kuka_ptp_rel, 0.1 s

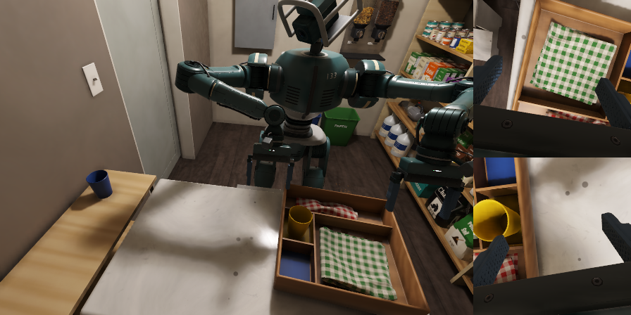R joints 107 39 -109 120 -111 72 -97, 473 -129 1024, 47 1 -88, 3 -100 1, 110. L joints 108 42 -101 88 -92 77 44, 586 224 1100, 37 0 -93, -4 -100 -1, 110. Torso joints 434. Base. Camera 1021 -158 1535, -79 -10 -61, -15 99 2

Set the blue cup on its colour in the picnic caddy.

R: PTP_REL {A1 -0.11, A2 4.07, A3 -0.51, A4 1.18, A5 -1.00, A6 0.05, A7 -1.12}
L: PTP_REL {A1 -0.14, A2 0.01, A3 -0.08, A4 0.12, A5 -0.14, A6 -0.16, A7 0.13}
SET_torso({t1 1.8})
